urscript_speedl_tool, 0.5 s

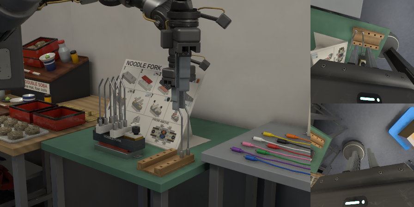R 57 198 968, -1 100 0, 17 0 -99, 28. L 72 354 1398, 0 100 -1, -65 0 -76, 20. Base. Camera 549, 0 24 97, 100 0 0

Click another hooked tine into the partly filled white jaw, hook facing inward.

speedl(in_tool([0.000, 0.000, 0.000, 0.00, 0.00, 0.00]), a=5) # right
rq_move(190) # right
speedl(in_tool([0.000, 0.001, 0.025, 0.00, 0.00, 0.00]), a=5) # left
rq_move(249) # left
set_base([0.000, 0.000, 0.000])
